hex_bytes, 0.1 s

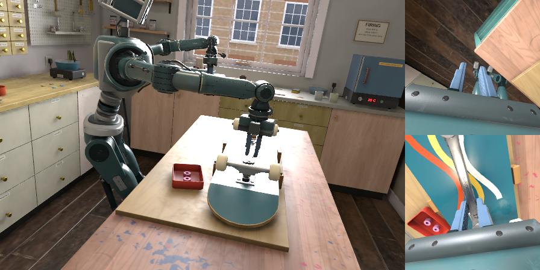R 203 368 941, -1 100 0, 94 1 -35, 18. L 66 259 1834, 0 100 0, 27 0 -96, 26. Base. Camera 492, 3 32 95, 100 -10 0

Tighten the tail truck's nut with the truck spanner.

80F8388008048018BEFFF800800800800800800C3B800800800
